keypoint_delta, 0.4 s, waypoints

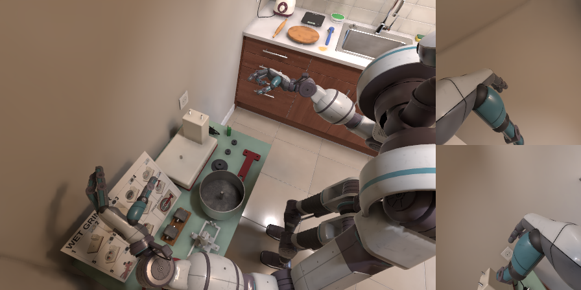R 213 697 879, -91 19 -37, -39 -11 91, 51, tips 22 5 153, 22 98 154, 9 54 93. L -227 562 287, 1 -12 99, 91 41 4, 119, tips 21 14 152, 30 -130 154, 6 -130 154. Base. Camera 1030, 4 81 59, 100 -4 0

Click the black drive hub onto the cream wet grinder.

R449544450532557499526558467t500513500i500493499m500500500 L500500500 B500500500
